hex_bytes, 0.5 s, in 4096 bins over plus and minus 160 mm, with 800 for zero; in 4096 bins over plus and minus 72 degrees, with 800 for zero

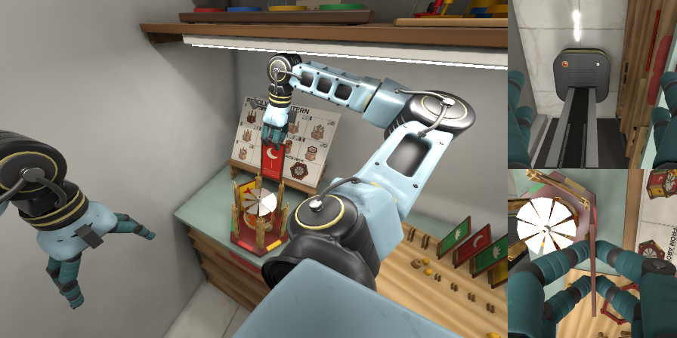R 63 311 507, -6 100 5, 50 -2 87, 0, tips 19 -6 130, 19 7 130, -19 8 130, -19 -6 130. L -264 344 157, 0 100 0, 50 0 86, 112, tips 19 66 131, 19 -66 131, -19 -66 131, -19 66 131. Base. Head -60 39. Camera 1458, 0 63 77, 100 0 0

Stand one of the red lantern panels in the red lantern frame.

8097D6800800800800FF8800800800800800800800800800800800800800800800800800800000800800800800800800800800800800800800800800800800800
